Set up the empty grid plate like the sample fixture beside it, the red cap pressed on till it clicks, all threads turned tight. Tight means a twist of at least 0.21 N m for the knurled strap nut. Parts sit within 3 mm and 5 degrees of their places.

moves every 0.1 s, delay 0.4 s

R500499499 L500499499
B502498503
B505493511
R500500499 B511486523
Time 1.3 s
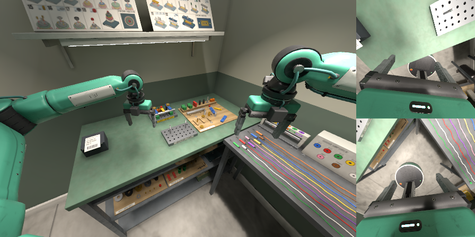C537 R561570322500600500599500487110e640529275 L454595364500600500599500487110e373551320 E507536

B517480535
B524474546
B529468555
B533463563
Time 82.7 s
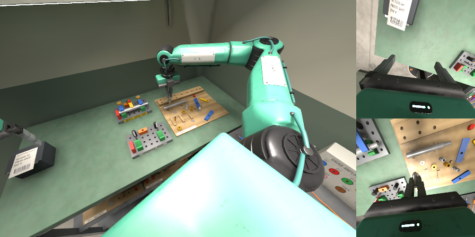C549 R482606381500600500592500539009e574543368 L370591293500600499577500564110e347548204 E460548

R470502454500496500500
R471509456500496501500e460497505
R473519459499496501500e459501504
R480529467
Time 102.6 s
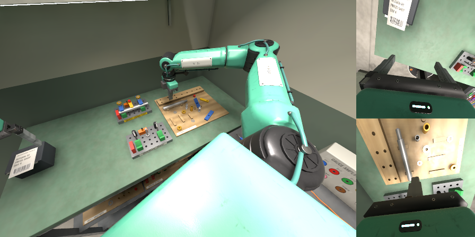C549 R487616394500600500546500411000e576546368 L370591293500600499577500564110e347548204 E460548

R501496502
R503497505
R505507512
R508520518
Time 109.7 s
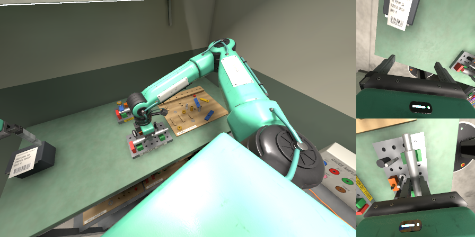C549 R462629333500600500547500412023e541547374 L370591293500600499577500564110e347548204 E460548

hold
R500501498
R499505498
R500506498
R501504499
R501503499
R501502499
hold
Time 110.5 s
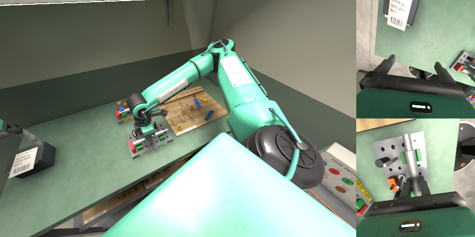C549 R462631333500600500547500412023e540548374 L370591293500600499577500564110e347548204 E460548

R501499499
hold
hold
R501500499500500500513
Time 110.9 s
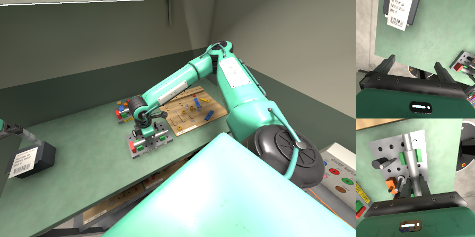C549 R462633333500600500547500412023e540549374 L370591293500600500577500564110e347548204 E460548

hold
hold
hold
R501494500
R501484499
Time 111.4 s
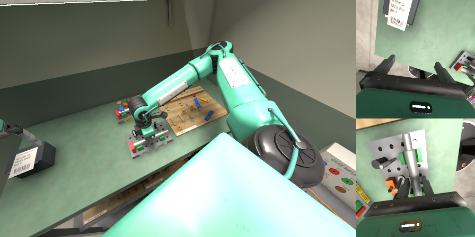C549 R462633333500600500547500412036e540549374 L370591293500600500577500564110e347548204 E460548

R503471502
R507459507e517479498
R516456515500498500500e530480497
R526462525500494500500e541485495
R533474533500491500500
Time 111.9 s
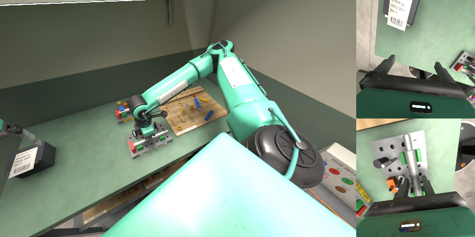C549 R462629333500600500548500412036e542546374 L370591293500600499577500564110e347548204 E460548

R537485539500490500500
R539494541500490499500
R540498541500490499500
R540499540500490499500e545508486
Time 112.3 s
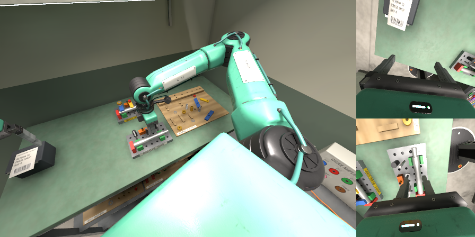C549 R469613341499600500552500415036e559540372 L370591293500600500577500564110e347548204 E460548

R540499540500490500500e542507484
R539498540501490500500
R539498541501490499500
R539499541501490499500
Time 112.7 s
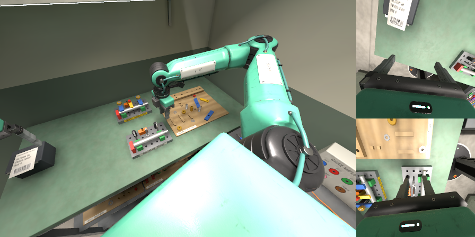C549 R485611358499600499564500423036e580544367 L370591293500600500577500564110e347548204 E460548

R539501540500490499500
R538508538500489500500
R536517537501489500500
R529527530501492500500e509507494
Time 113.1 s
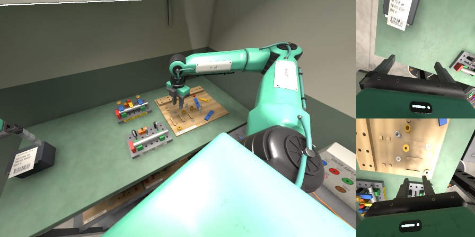C549 R502610375500600500575500433036e595548359 L370591293500600500577500564110e347548204 E460548

R520535521501496499500e502505499
R511534511e497502502
R505525504
R501513500
